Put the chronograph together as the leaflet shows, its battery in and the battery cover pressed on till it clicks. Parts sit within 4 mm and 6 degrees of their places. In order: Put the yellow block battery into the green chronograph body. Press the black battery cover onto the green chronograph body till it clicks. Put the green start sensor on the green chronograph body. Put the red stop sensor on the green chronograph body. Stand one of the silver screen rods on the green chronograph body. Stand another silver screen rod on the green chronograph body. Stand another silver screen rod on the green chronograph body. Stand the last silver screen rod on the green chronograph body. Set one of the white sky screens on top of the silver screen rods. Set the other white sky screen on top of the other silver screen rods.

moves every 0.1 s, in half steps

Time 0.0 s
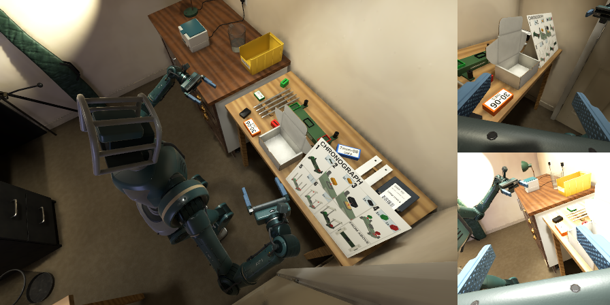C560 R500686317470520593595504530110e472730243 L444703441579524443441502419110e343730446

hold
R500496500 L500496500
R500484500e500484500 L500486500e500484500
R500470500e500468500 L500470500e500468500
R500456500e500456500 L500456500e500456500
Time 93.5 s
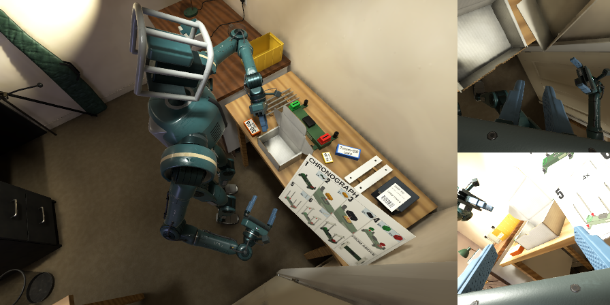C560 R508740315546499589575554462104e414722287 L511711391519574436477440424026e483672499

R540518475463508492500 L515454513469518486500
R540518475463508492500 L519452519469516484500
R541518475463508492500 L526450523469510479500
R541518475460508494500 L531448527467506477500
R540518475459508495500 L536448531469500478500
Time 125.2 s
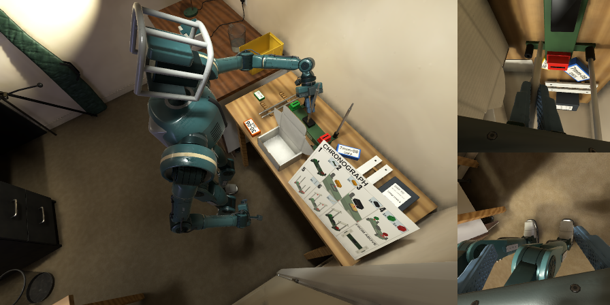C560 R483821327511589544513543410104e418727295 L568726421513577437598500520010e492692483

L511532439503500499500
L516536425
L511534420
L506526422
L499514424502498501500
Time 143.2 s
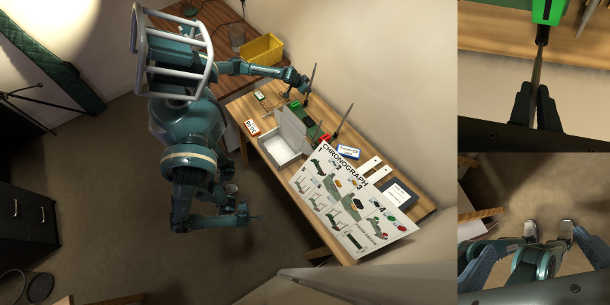C560 R483821327511589544513543410104e418727295 L575739469559577524463499593010e475703488

L500506500
L500502500499500502500
hold
hold
L500510500e501498503
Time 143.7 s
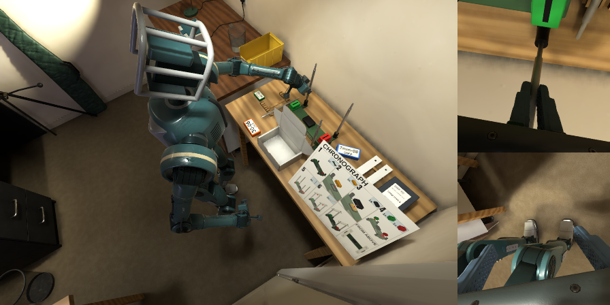C560 R483821327511589544513543410104e418727295 L575740469559577524463499593010e475704488

L500522500e499500502
L500526500
L500524500
L500520500
L500518500
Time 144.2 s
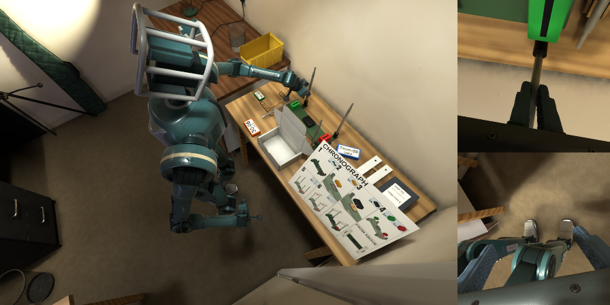C560 R483821327511589544513543410104e418727295 L575746469559577524463499593010e475705487

L500512500
L500510500
hold
hold
L500504500497500501516
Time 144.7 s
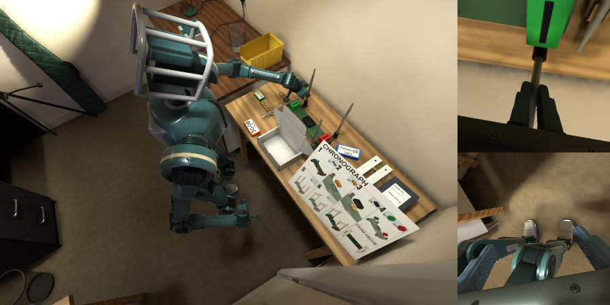C560 R483821327511589544513543410104e418727295 L575747469559577524463499593010e475705487

hold
L500504500500500500500
hold
hold
hold
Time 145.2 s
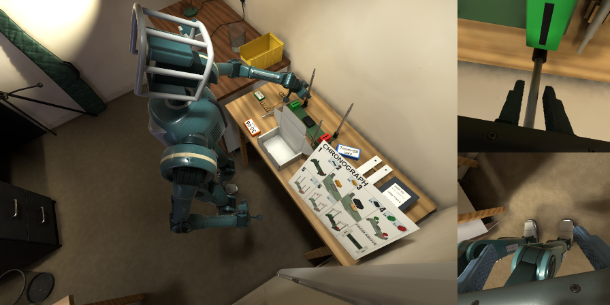C560 R483821327511589544513543410104e418727295 L575748469559577523463500593026e475705487

hold
hold
hold
hold
hold
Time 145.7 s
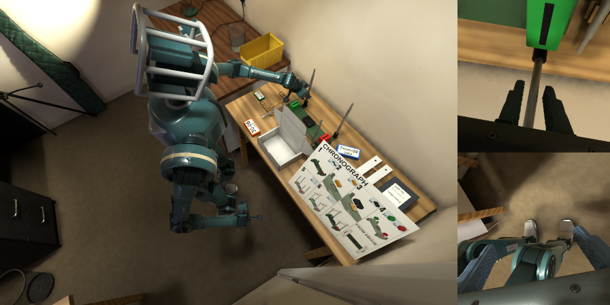C560 R483821327511589544513543410104e418727295 L575748469559577523463500593026e475705487

hold
L498498499
L485494495
L468488488
L452478480
